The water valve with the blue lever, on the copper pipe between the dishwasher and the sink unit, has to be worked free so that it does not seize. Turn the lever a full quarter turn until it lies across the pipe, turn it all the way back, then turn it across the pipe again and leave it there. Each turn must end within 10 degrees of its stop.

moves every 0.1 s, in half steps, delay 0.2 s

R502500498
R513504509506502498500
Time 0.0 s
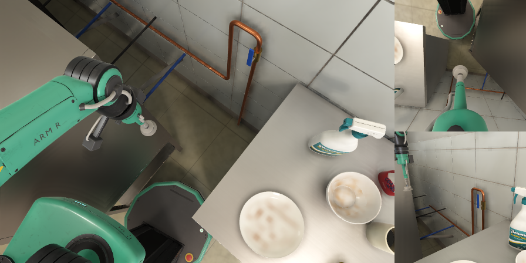C575 R453646290500600501410500544040e429539224

R526510526516504495500
R541518543525506492500
R553522556531508488500
R559526562535508485500
R559526564537508485500
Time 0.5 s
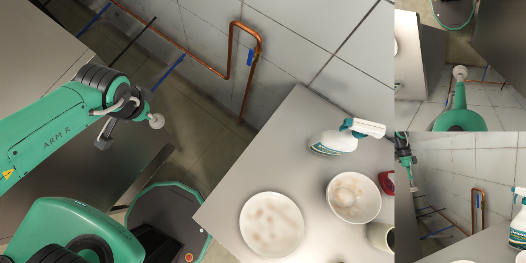C575 R461650299507598516412498548040e430540226

R561526563537508483500
R559524564535506483500
R559524564535506483500
R561524561535506483500
R557526562535504483500
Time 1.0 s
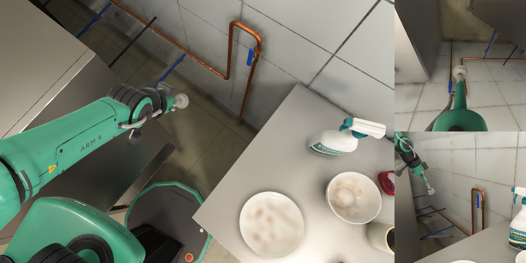C575 R477656316522587545415495553040e435544233

R557526562535504481500
R559524564537504481500
R561524563537504481500
R559526564535504481500
R559526564535504481500
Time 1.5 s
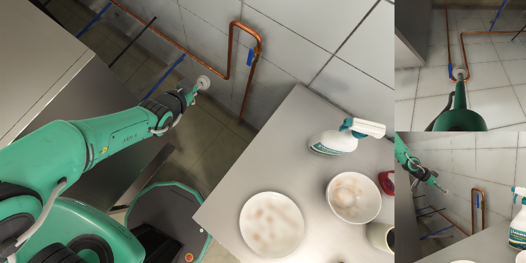C575 R493663333537564567416492554040e444555246

R559526564535504481500
R559526564535502481500
R557526562535502481500
R555524558533502481500
R544520547527502484500
